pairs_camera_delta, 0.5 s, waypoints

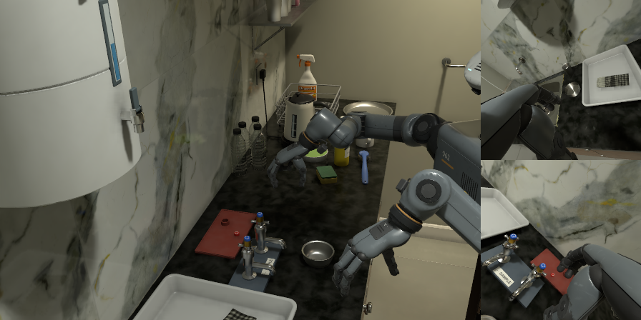R 147 69 1552, 5 89 46, -99 -2 16, 62, tips 16 7 124, 27 86 125, 6 86 125, -13 40 67. L 255 232 1021, 5 89 46, 98 -13 14, 96, tips 17 13 122, 29 -106 123, 6 -107 125, -18 -107 121. Base. Camera 1895, -5 -89 -46

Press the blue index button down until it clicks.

done
